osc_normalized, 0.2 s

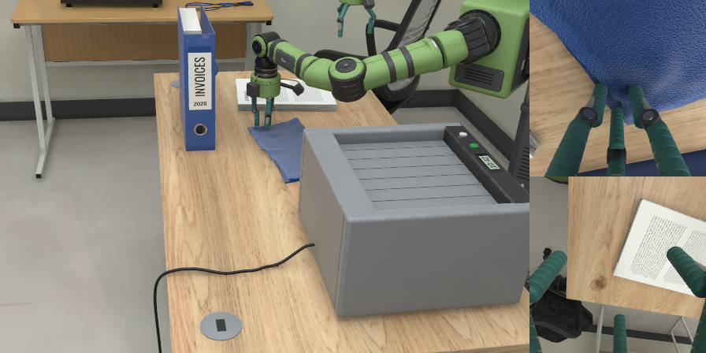R 474 54 225, 0 0 -100, 0 100 0, 102. L 545 378 22, 0 0 -100, -83 56 0, 27. Camera -484 1851 839, 50 -72 -48, -81 -58 4

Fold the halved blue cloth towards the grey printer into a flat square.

[0.000, 0.000, 0.000, 0.000, 0.000, 0.000, -1.00, -0.009, 0.007, 0.002, -0.005, 0.003, 0.001, 0.65]
